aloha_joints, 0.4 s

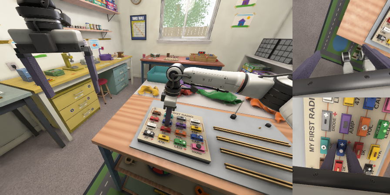R joints 99 42 -95 93 -83 91 172, 498 -215 52, 0 0 -100, -85 53 0, 29. L joints 139 19 -121 70 -44 98 -140, 487 147 277, 0 0 -100, 0 -100 0, 128. Torso joints 198. Base. Camera 157 -20 429, 83 -19 -53, -22 -97 0
[2.432, 0.337, -2.117, 1.217, -0.766, 1.702, -2.437, 1.00, 1.736, 0.732, -1.652, 1.615, -1.448, 1.592, 3.005, 0.23, 0.198, 0.000, 0.000, 0.000]

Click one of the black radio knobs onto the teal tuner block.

[2.431, 0.336, -2.117, 1.216, -0.766, 1.702, -2.437, 1.00, 1.781, 0.704, -1.628, 1.520, -1.416, 1.673, 2.883, 0.23, 0.198, 0.000, 0.000, 0.000]
